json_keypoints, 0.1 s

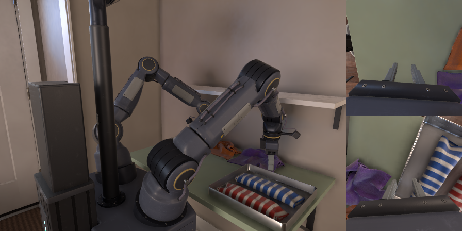R 586 -237 79, 10 0 -100, -89 -45 -9, 43. L 466 41 81, 0 0 -100, 100 1 0, 38. Base. Camera -296 -618 489, 64 74 -22, 75 -66 -1
{"right": {"points": [573.8, -236.3, 198.6, 613.5, -222.6, 81.9, 557.8, -251.0, 76.5]}, "left": {"points": [466.0, 40.8, 200.9, 494.4, 41.5, 80.7, 436.7, 40.7, 81.0]}, "base": [0.0, 0.0, 0.000]}

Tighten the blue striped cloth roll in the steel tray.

{"right": {"points": [579.7, -232.6, 194.0, 622.0, -218.3, 78.3, 566.9, -247.3, 71.6]}, "left": {"points": [484.9, 36.0, 196.2, 514.0, 32.7, 76.3, 456.6, 38.9, 76.1]}}
